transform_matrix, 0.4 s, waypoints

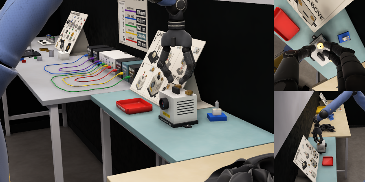R 791 95 151, 0 0 -100, 79 -62 0, 22, tips 0 -23 177, 15 21 178, -15 21 178. Base. Camera 170 -1402 525, 29 92 -25, 95 -31 -3
matrix: 0.615 0.788 0.003 0.791 0.788 -0.615 0.004 0.095 0.005 0.000 -1.000 0.151; gripper: 0.022; thumb: 0.000 -0.023 0.177; index: 0.015 0.021 0.178; middle: -0.015 0.021 0.178
base: 0.000 0.000 0.000

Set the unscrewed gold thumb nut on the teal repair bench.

matrix: 0.965 0.261 0.005 0.793 0.261 -0.965 0.006 0.096 0.007 -0.004 -1.000 0.146; gripper: 0.025; thumb: 0.000 -0.024 0.177; index: 0.015 0.023 0.178; middle: -0.015 0.023 0.178
